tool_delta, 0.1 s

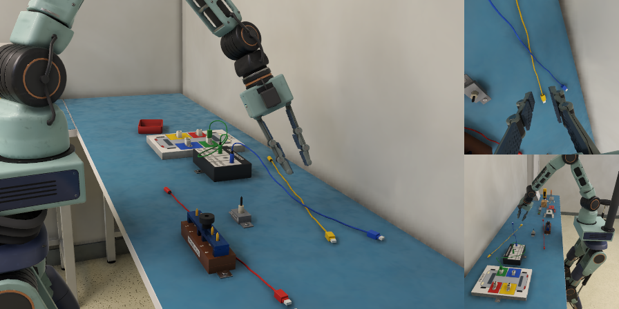R 145 342 1052, 44 88 -18, 89 -41 20, 32. Base. Camera 479, 1 30 95, 100 -2 0

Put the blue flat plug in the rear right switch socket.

R489504516502480476500 B500500500
